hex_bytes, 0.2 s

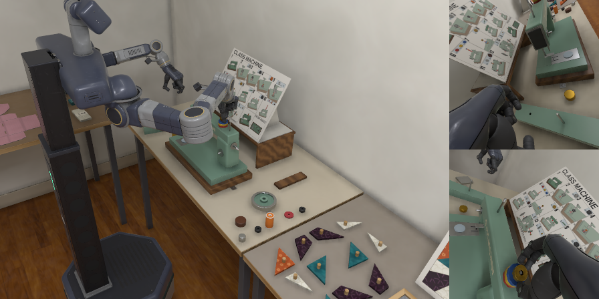R 3 834 1479, 0 100 1, 16 0 99, 26, tips 8 27 123, 24 70 125, 6 65 124, -10 40 57, -22 41 52. L -249 929 1890, -5 99 -9, -89 0 46, 29, tips 16 -16 107, 16 -78 108, 6 -43 74, -10 -40 66, -21 -39 59. Base. Camera 1879, 0 56 83, 100 -1 0

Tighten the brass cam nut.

80080080080080080092C8337DA8008008008008008348048007FE83A800800800800800800800800800B24800800800800800800800800800800800800800800800800800800
